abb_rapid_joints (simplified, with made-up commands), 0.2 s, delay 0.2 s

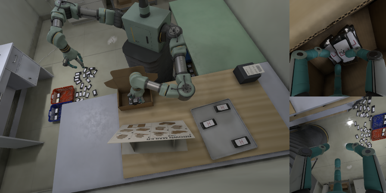R joints 128 52 -117 102 -102 108 -77, 465 -315 1059, 0 0 -100, -6 -100 0, 50, tips 0 -33 147, 28 16 147, -29 16 147. L joints 80 40 -82 122 -134 107 -5, 432 135 887, 9 -11 -99, 62 -77 14, 42, tips 0 29 133, 25 -14 132, -26 -14 132. Torso joints 326. Base. Camera 698 496 1785, -30 -32 -90, -52 84 -13
T_ROB_R: MoveAbsJ [127.7,52.5,-117.0,102.3,-102.5,108.4,-77.0], v10, fine, tool0;
T_ROB_R: g_MoveTo 49.9;
T_ROB_R: Set_thumb [0.0,-33.0,146.7];
T_ROB_R: Set_index [28.4,16.5,147.0];
T_ROB_R: Set_middle [-28.8,16.3,147.2];
T_ROB_L: MoveAbsJ [79.5,40.2,-81.7,122.1,-134.3,107.3,-4.8], v10, fine, tool0;
T_ROB_L: g_MoveTo 42.2;
T_ROB_L: Set_thumb [0.0,28.8,132.5];
T_ROB_L: Set_index [25.4,-14.4,132.3];
T_ROB_L: Set_middle [-25.5,-14.3,132.4];
Set_torso [325.5];
Set_base [0.0,0.0,0.0];

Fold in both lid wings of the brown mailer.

T_ROB_R: MoveAbsJ [127.8,52.5,-117.0,102.4,-102.5,108.4,-76.9], v10, fine, tool0;
T_ROB_R: g_MoveTo 50.2;
T_ROB_R: Set_thumb [0.0,-34.0,146.8];
T_ROB_R: Set_index [28.2,16.7,147.5];
T_ROB_R: Set_middle [-29.2,16.4,147.0];
T_ROB_L: MoveAbsJ [90.6,45.1,-77.5,122.2,-124.2,114.3,-11.8], v300, fine, tool0;
T_ROB_L: Set_thumb [0.0,29.4,133.4];
T_ROB_L: Set_index [26.2,-15.2,132.2];
T_ROB_L: Set_middle [-26.3,-14.9,132.7];
Set_base [-0.1,0.1,0.0];
